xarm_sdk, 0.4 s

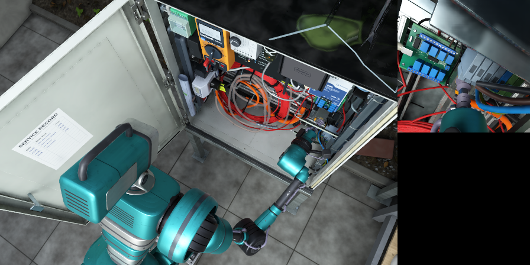R 608 -348 261, 99 -15 0, -11 -68 -72, 0. Camera 86 -318 1347, 24 27 -93, 52 -85 -12
arm.set_servo_cartesian([607.6, -347.9, 260.8, -90.1, -43.7, -98.6])
arm.set_gripper_position(0)

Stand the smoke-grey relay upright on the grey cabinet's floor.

arm.set_servo_cartesian([591.0, -345.9, 260.9, -90.1, -43.7, -98.9])
